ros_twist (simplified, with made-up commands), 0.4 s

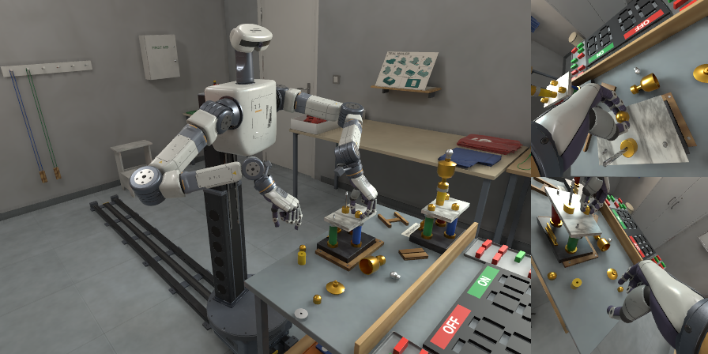R 401 -299 202, 0 0 -100, 96 26 0, 32, tips 15 14 125, 15 79 126, 7 44 74, -10 40 66, -21 39 59. L 560 -52 169, -20 1 -98, -98 2 20, 19, tips 17 -29 124, 24 -63 125, 6 -64 125, -10 -41 63, -21 -39 56. Base. Camera 870 -1145 775, -50 78 -38, 85 53 -3

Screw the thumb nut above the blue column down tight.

right_twist: {linear: {x: 0.000, y: 0.000, z: 0.000}, angular: {x: 0.00, y: 0.00, z: 0.00}}
right_gripper: {position: 0.032}
right_thumb: {thumb_x: 0.000, thumb_y: 0.000, thumb_z: 0.000}
right_index: {index_x: 0.000, index_y: 0.000, index_z: 0.000}
right_middle: {middle_x: 0.000, middle_y: 0.000, middle_z: 0.000}
right_ring: {ring_x: 0.000, ring_y: 0.000, ring_z: 0.000}
right_little: {little_x: 0.000, little_y: 0.000, little_z: 0.000}
left_twist: {linear: {x: -0.001, y: -0.002, z: 0.001}, angular: {x: -0.01, y: 0.01, z: -1.89}}
left_gripper: {position: 0.005}
left_thumb: {thumb_x: -0.002, thumb_y: 0.000, thumb_z: 0.001}
left_index: {index_x: 0.000, index_y: 0.000, index_z: 0.000}
left_middle: {middle_x: 0.000, middle_y: 0.000, middle_z: 0.000}
left_ring: {ring_x: 0.000, ring_y: 0.000, ring_z: -0.007}
left_little: {little_x: -0.001, little_y: 0.000, little_z: -0.005}
cmd_vel: {linear: {x: 0.000, y: 0.000}, angular: {z: 0.000}}
